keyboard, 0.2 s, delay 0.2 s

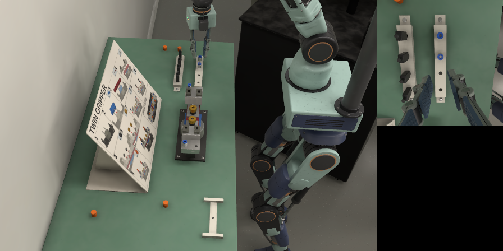R 56 1033 1361, 0 100 -1, 98 0 20, 30. Base. Camera 1144, 1 73 69, 100 -1 0

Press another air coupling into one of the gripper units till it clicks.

> f8 w3
